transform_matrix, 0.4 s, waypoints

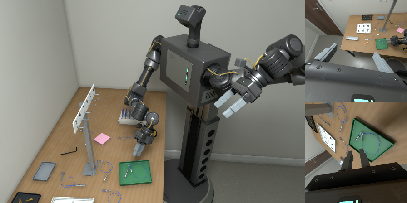R 448 108 109, 60 22 -77, -77 -13 -63, 22. L 324 485 609, 72 -17 -67, -52 -77 -36, 110. Camera 855 890 1063, -44 -69 -57, -85 52 3
right matrix: 0.238 -0.766 0.598 0.448 -0.967 -0.125 0.224 0.108 -0.096 -0.631 -0.770 0.109; gripper: 0.022
left matrix: 0.460 -0.522 0.718 0.324 -0.611 -0.773 -0.172 0.485 0.645 -0.360 -0.674 0.609; gripper: 0.110

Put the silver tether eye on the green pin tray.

right matrix: 0.225 -0.761 0.609 0.440 -0.970 -0.118 0.211 0.103 -0.089 -0.639 -0.764 0.135
left matrix: 0.461 -0.521 0.719 0.324 -0.610 -0.774 -0.170 0.485 0.645 -0.360 -0.674 0.609
